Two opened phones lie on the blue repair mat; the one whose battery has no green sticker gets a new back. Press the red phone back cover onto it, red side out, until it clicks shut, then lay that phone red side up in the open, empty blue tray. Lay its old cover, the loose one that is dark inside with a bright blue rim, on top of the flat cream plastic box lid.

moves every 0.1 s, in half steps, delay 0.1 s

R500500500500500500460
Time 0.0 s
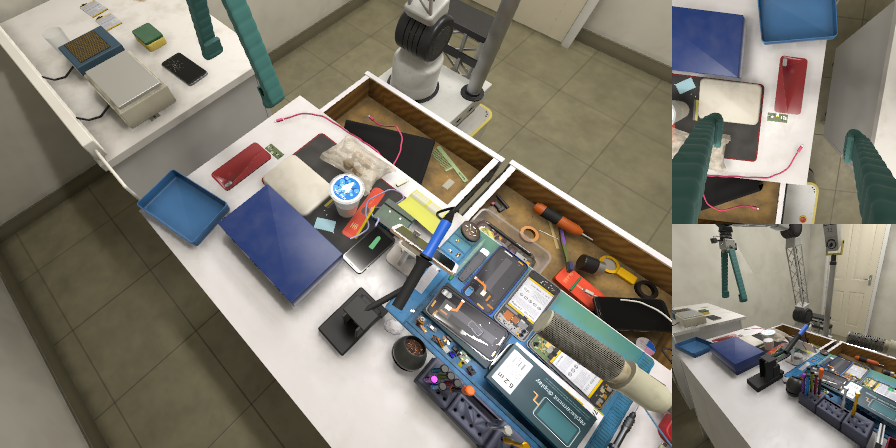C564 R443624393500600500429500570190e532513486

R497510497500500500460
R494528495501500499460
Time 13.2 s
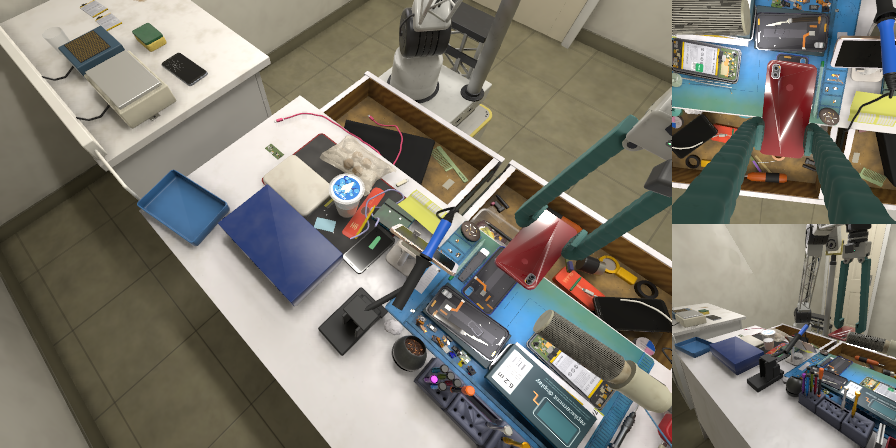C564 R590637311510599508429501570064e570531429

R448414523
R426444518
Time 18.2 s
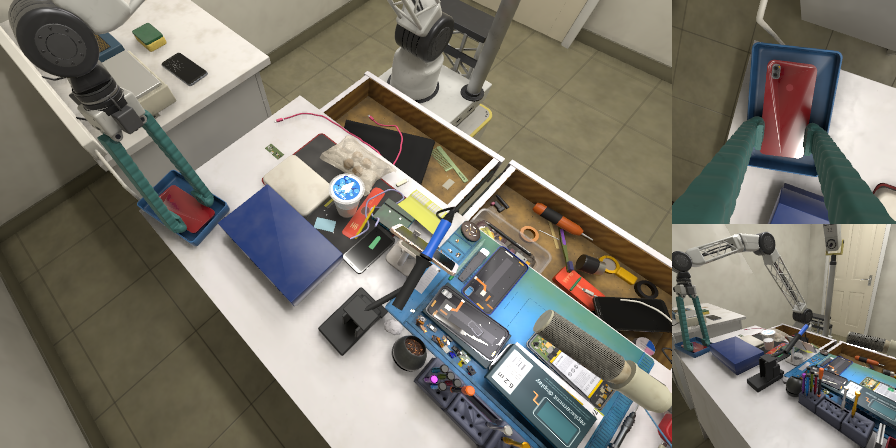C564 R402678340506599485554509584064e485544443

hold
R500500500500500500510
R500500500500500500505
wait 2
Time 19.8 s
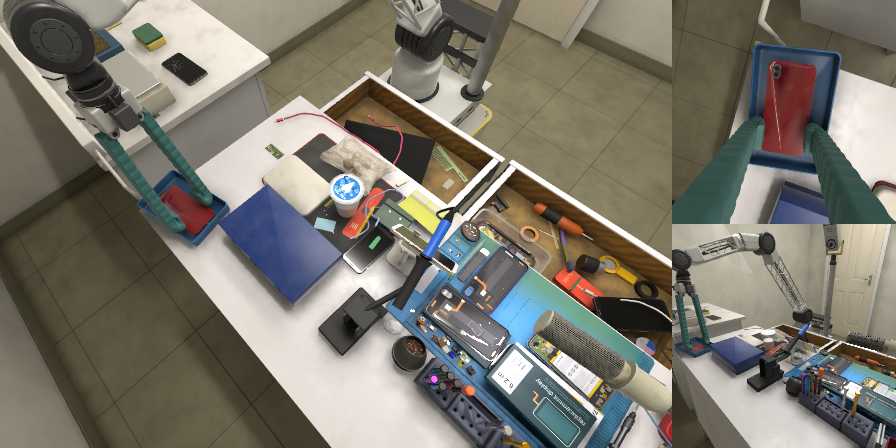C564 R402675340507599485554509584064e485544443

R511438500500498500500
R531424496500492500500
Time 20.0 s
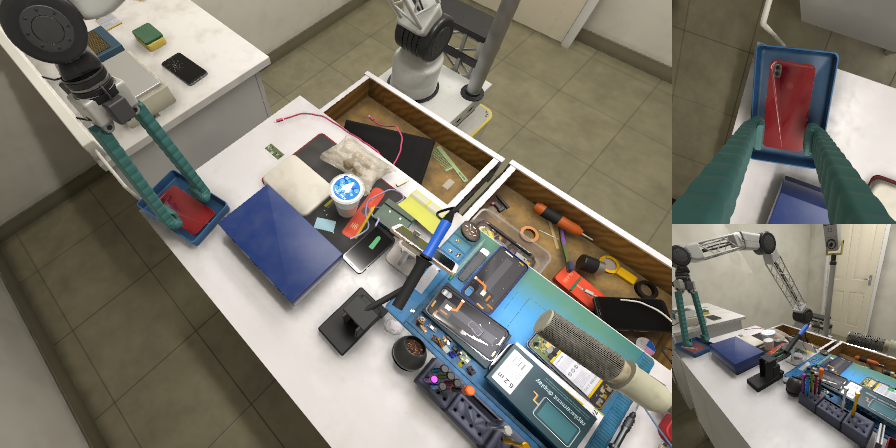C564 R403670340507599485554509584064e486543444

R554422493503486500500
R576432489503476500500
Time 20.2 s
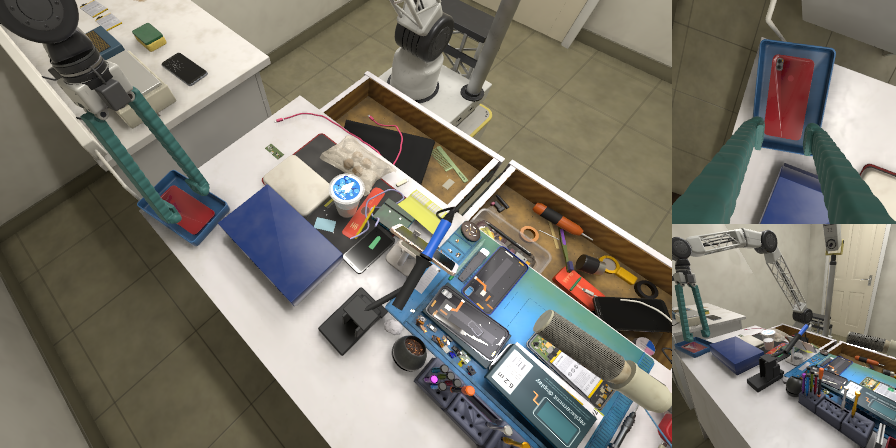C564 R406662340507599485551509586064e489541445

R593454488503466500500
R601466488503462500500
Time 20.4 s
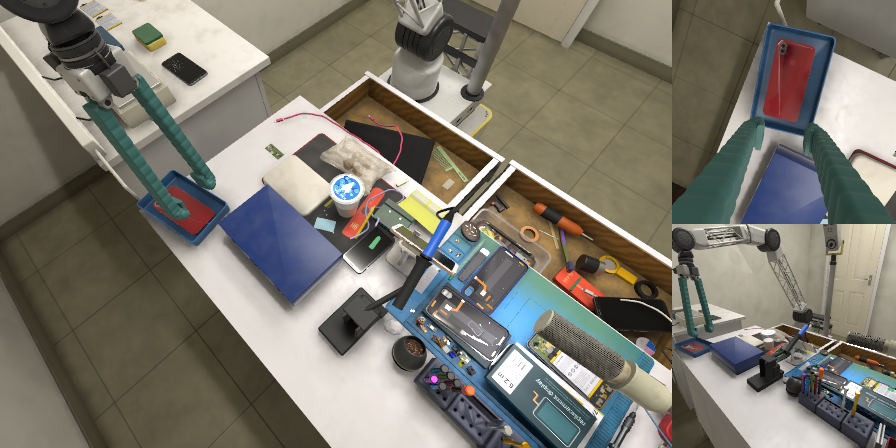C564 R415655338508599487542509590064e494538445

R603464487504462498500
R603464487503462497500
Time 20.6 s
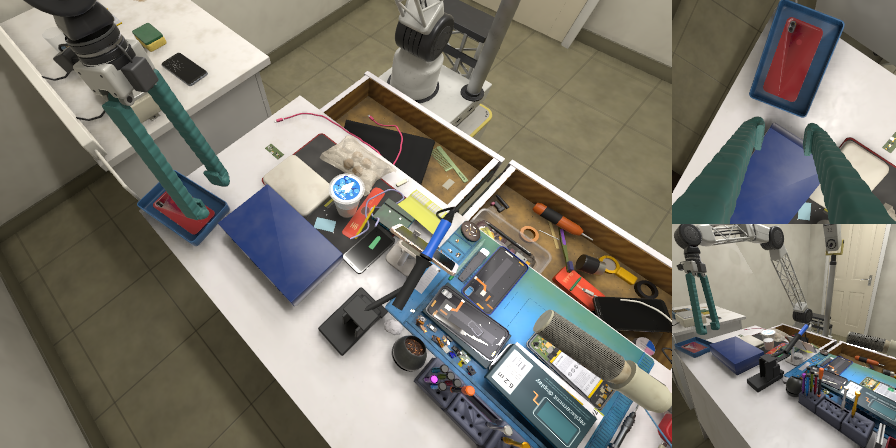C564 R426652337508599489529508595064e500536445

R601466485503462497500
R603464487503462497500
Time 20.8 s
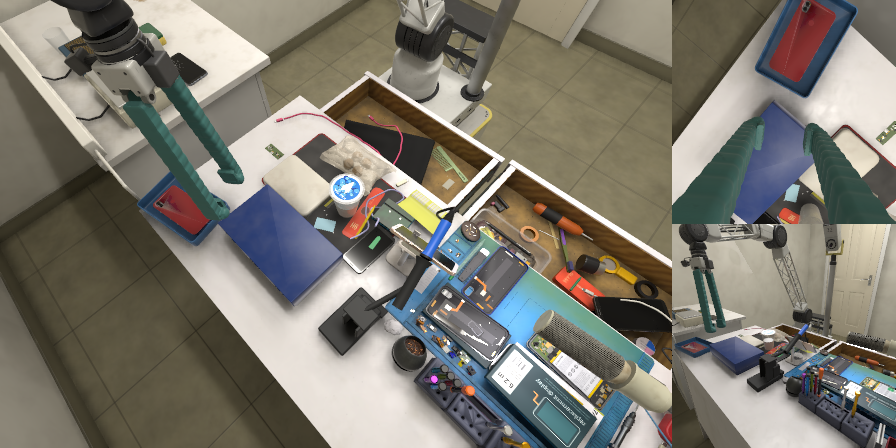C564 R437648335510599492515507599064e505534445

R601468485504462496500
R601464488503462497500
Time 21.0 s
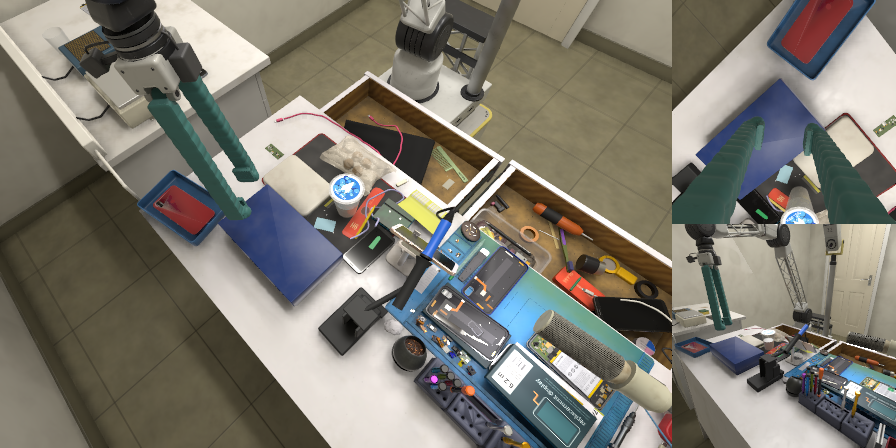C564 R445645334510599494504506600064e510532445

R601464488503462497500
R601464488504462498500
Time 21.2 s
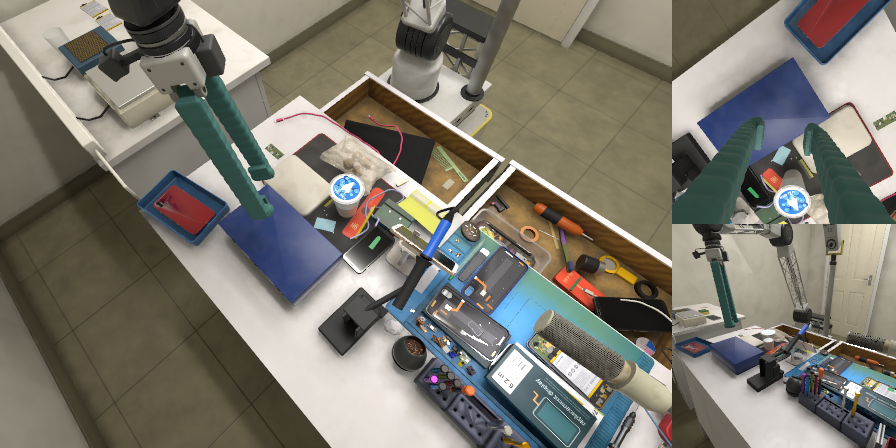C564 R459640332511599497487505599064e515531444

R600466487504462498500
R603464487503462497500
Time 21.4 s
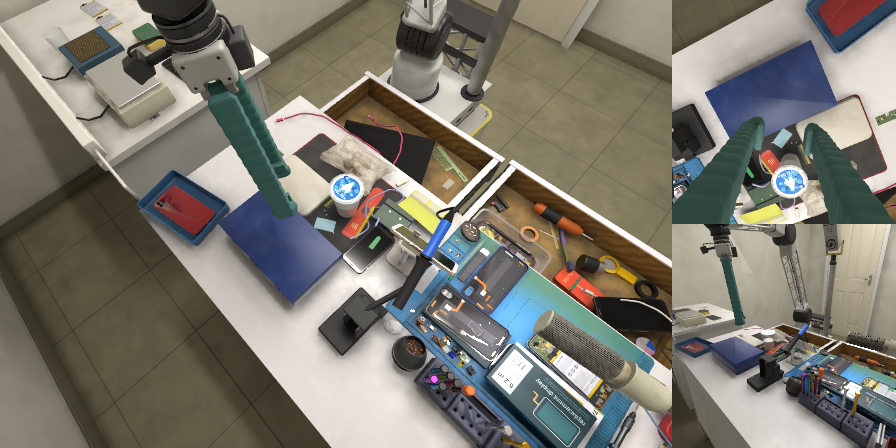C564 R467638331511599499476503597064e520529443

R603464487503462497500
R606468487504464496500
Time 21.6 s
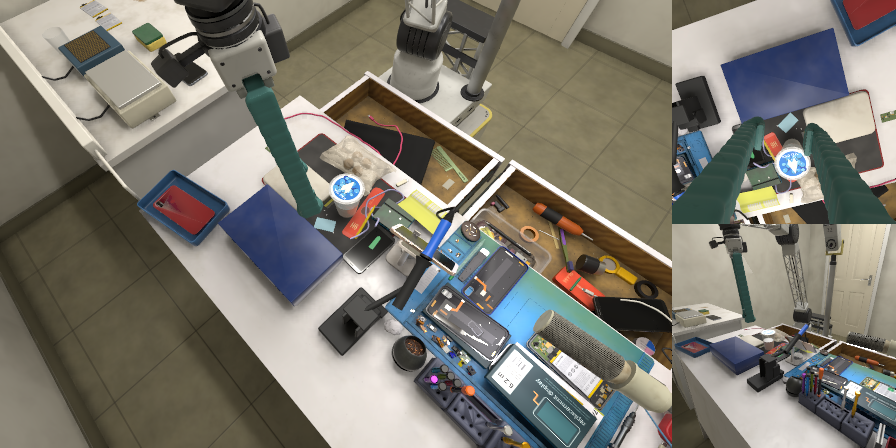C564 R480633329510599502460502591064e525529442

R606472487503468497500
R606474487503472497500
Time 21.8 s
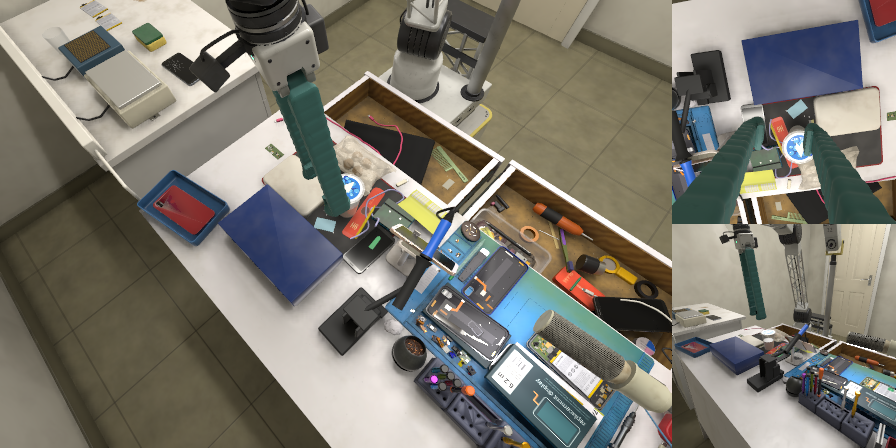C564 R492630327510599505448501585064e530528441

R610476488503476497500
R610482485501480496500
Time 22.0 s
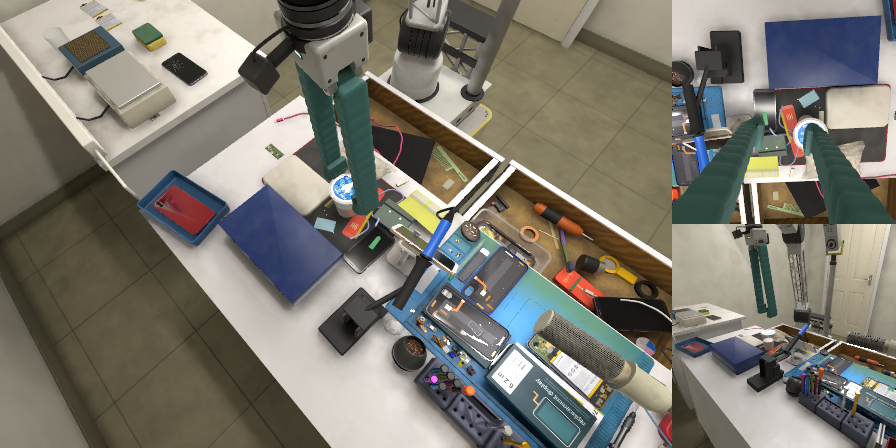C564 R503627326509599507440500580064e535527440

R611484486501482496500
R610488488501486496500
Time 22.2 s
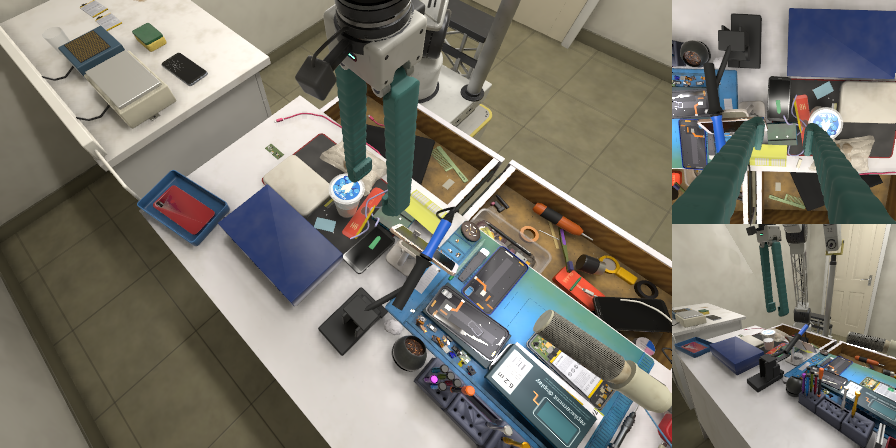C564 R515625324508599508434499575064e540527439

R611492486500492497500
R610494488500496497500
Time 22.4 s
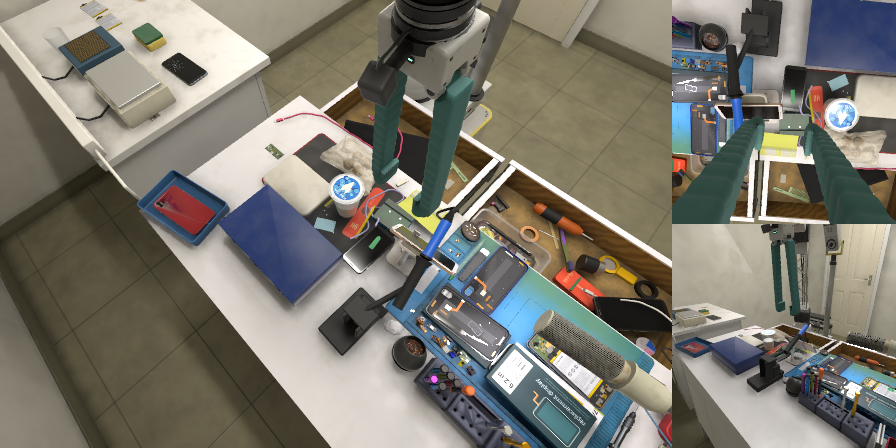C564 R527624323508599509430499572064e545527438

R611496489
R610500488
